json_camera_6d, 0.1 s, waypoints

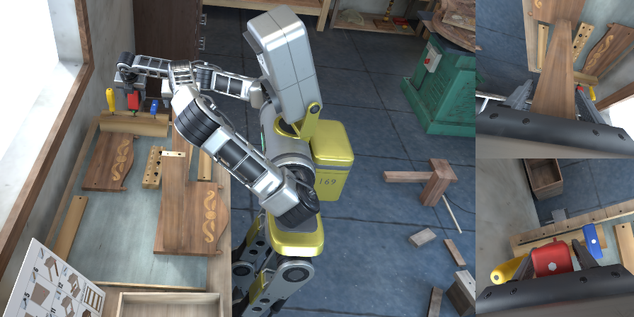R -415 -250 1695, -9 44 89, 99 11 4, 65. L -176 -170 1338, -11 30 95, -99 -7 -9, 82. Base. Camera 1166, 11 -74 -67
{"right": {"position": [-0.415, -0.250, 1.695], "rotation": [0.083, -0.889, 0.450, 0.993, 0.114, 0.043], "gripper": 0.065}, "left": {"position": [-0.176, -0.170, 1.338], "rotation": [-0.039, 0.951, -0.308, -0.994, -0.070, -0.089], "gripper": 0.082}, "base": [0.000, 0.000, 0.000]}

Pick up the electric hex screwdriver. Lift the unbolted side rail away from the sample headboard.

{"right": {"position": [-0.415, -0.250, 1.696], "rotation": [0.083, -0.889, 0.449, 0.992, 0.115, 0.045], "gripper": 0.065}, "left": {"position": [-0.176, -0.169, 1.340], "rotation": [-0.036, 0.949, -0.313, -0.994, -0.065, -0.084], "gripper": 0.082}, "base": [0.001, 0.000, 0.000]}
